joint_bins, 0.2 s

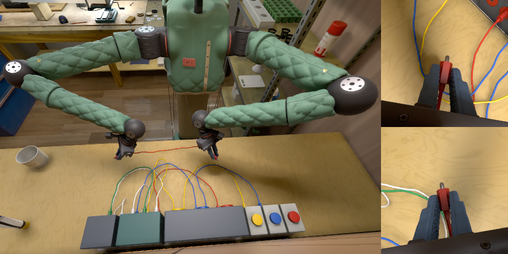R joints 95 68 -116 137 -127 103 -37, 543 -411 1127, 19 -55 -81, -95 -33 0, 15. L joints 105 21 -124 134 -119 90 -29, 561 62 1125, 47 33 -82, 58 -82 0, 15. Torso joints 892. Base. Camera 928 -90 1909, -57 4 -82, 5 100 2

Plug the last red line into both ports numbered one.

125 108 132 126 129 128 128 0 133 140 120 130 118 118 113 0 128 128 128 128
